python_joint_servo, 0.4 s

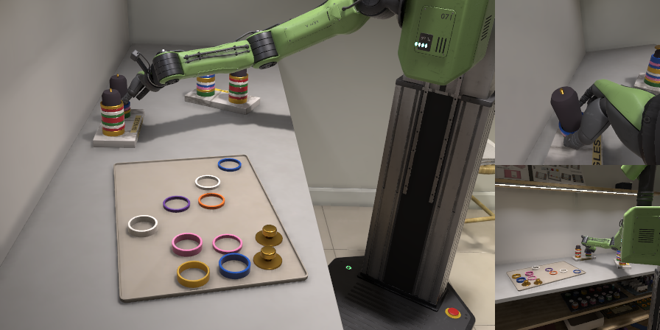R joints 14 56 65 -84 143, 396 -754 873, 38 -56 -73, -83 -56 0, 45, tips 15 6 125, 15 88 126, 6 44 74, -10 40 66. Torso joints 657. Base. Camera 1401 349 1450, -74 -49 -47, -57 82 5
arm.servo_j([0.252, 0.985, 1.127, -1.466, 2.496])
arm.gripper.move(0.045)
arm.move_thumb(0.015, 0.006, 0.125)
arm.move_index(0.015, 0.088, 0.126)
arm.move_middle(0.006, 0.044, 0.074)
arm.move_ring(-0.010, 0.040, 0.066)
torso.move(0.657)
base.move(0.000, 0.000, 0.000)

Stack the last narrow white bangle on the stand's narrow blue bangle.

arm.servo_j([0.244, 0.999, 1.261, -1.715, 2.561])
arm.gripper.move(0.043)
arm.move_thumb(0.015, 0.007, 0.125)
arm.move_index(0.015, 0.087, 0.126)
arm.move_middle(0.006, 0.044, 0.072)
arm.move_ring(-0.010, 0.040, 0.064)
